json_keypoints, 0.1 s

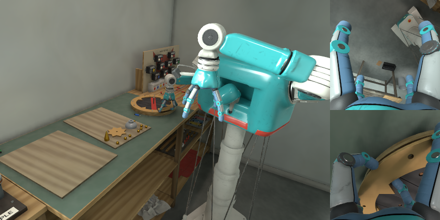R 3 -535 887, -1 1 -100, 11 -99 -1, 35, tips 0 -23 111, 90 0 114, 0 26 111, -91 0 113. L 484 124 1243, 0 0 -100, 0 -100 0, 126, tips 0 73 123, 73 0 123, 0 -73 123, -73 0 123. Base. Camera 986 507 1504, -62 -68 -40, -76 65 7
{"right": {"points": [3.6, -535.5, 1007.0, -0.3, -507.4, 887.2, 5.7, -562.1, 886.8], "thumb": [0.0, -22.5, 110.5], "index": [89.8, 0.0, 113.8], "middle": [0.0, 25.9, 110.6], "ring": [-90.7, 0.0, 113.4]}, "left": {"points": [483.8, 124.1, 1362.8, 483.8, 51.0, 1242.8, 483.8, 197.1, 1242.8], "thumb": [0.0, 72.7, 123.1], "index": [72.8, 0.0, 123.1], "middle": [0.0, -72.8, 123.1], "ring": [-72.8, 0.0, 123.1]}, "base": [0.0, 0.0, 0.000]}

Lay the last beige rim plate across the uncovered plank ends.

{"right": {"points": [3.2, -534.7, 1001.5, 0.1, -514.0, 881.6, 4.5, -554.1, 881.3], "thumb": [0.0, -15.9, 106.9], "index": [85.7, 0.0, 116.6], "middle": [0.0, 12.8, 103.7], "ring": [-85.9, 0.0, 117.4]}, "left": {"points": [483.9, 124.2, 1362.2, 483.9, 51.1, 1242.2, 483.8, 197.2, 1242.2]}, "base": [0.2, 0.0, 0.000]}
